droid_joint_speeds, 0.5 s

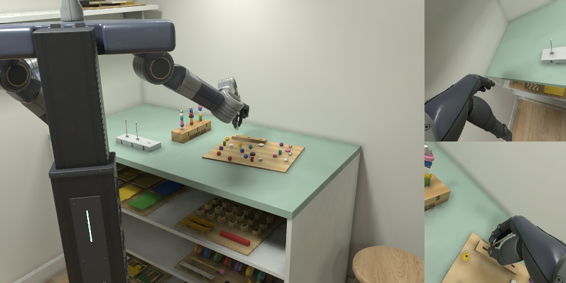R joints 69 58 -70 58 36 -53 27, 552 -575 81, 1 -2 -100, 80 -60 2, 7, tips 15 36 124, 24 58 125, 6 57 125, -10 42 58, -22 41 52. L joints -44 41 52 112 -24 -98 -24, 495 182 218, 0 0 -100, -100 0 0, 96, tips 15 12 123, 21 -106 124, 4 -106 125, -13 -107 122, -28 -104 102. Torso joints 633. Base. Camera -1185 -183 683, 92 -15 -36, -17 -99 -2

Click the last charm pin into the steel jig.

[-0.02, -0.02, -0.03, 0.45, -0.25, -0.41, 0.36, 1.00, 0.000, 0.000, 0.000, 0.000, 0.000, 0.000, 0.000, 0.000, 0.000, 0.000, 0.000, 0.000, 0.000, 0.000, 0.000, 0.00, 0.00, 0.00, 0.00, 0.00, 0.00, 0.00, 0.00, 0.000, 0.000, 0.000, 0.000, 0.000, 0.000, 0.000, 0.000, 0.000, 0.000, 0.000, 0.000, 0.000, 0.000, 0.000, 0.002, 0.000, 0.000, 0.000]
